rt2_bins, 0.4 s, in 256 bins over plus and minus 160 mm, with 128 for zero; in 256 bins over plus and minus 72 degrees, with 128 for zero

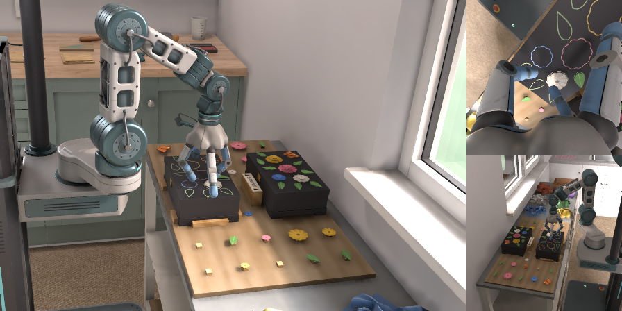R 373 -77 133, -3 0 -100, 100 0 -3, 36, tips 0 -30 155, 119 0 142, 0 26 155, -119 0 143. Base. Camera 45 -1431 837, 26 87 -42, 96 -26 7

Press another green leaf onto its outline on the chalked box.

0 150 58 129 128 126 95 211 128 130 131 135 128 122 128 132 132 121 128 122 128 128 128
